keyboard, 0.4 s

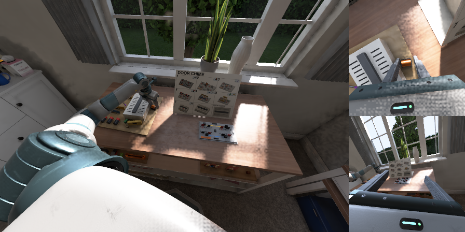R 499 337 -99, -17 7 98, 91 38 13, 128. L -149 610 620, 13 97 23, 87 0 -50, 48. Base. Head 30 50. Camera 652, 0 76 65, 100 0 0

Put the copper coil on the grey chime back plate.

L> a1 x20
